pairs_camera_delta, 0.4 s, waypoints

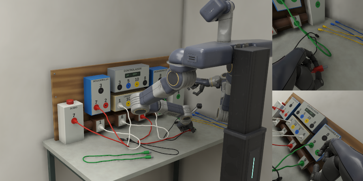R 348 11 2102, -57 71 41, -78 -63 0, 12, tips 17 28 106, 17 67 108, 6 43 74, -10 40 66, -21 39 59. L 330 246 1964, 46 78 42, 39 24 -89, 2, tips 18 -34 106, 20 -58 108, 6 -44 65, -10 -40 58, -22 -41 53. Base. Camera 769, 1 -97 -26

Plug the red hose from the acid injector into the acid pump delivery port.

R: position x=+0 y=+0 z=+0 grip=+1 thumb thumb_x=+0 thumb_y=+0 thumb_z=+0 index index_x=+0 index_y=+0 index_z=+0 middle middle_x=+0 middle_y=+0 middle_z=+0 ring ring_x=+0 ring_y=+0 ring_z=+0 little little_x=+0 little_y=+0 little_z=+0 | L: position x=-50 y=-67 z=-30 rotation rx=-5.7 ry=-12.0 rz=-6.9 grip=-2 thumb thumb_x=+2 thumb_y=-19 thumb_z=-12 index index_x=+3 index_y=+19 index_z=-13 middle middle_x=+0 middle_y=-1 middle_z=-2 ring ring_x=+0 ring_y=-1 ring_z=-2 little little_x=+0 little_y=-1 little_z=-2 | base forward=+0 left=+0 turn_left=+0.0
